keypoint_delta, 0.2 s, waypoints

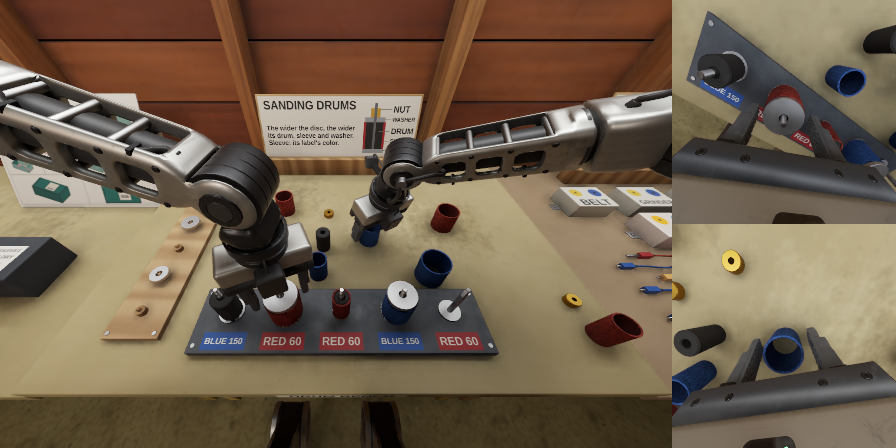R 76 389 344, -13 97 22, 87 0 50, 62. L -89 334 162, 0 100 0, 92 0 38, 67. Base. Head 0 47. Camera 1260, 0 73 68, 100 0 0

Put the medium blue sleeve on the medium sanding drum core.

R500503500500499499500499499 L500500500
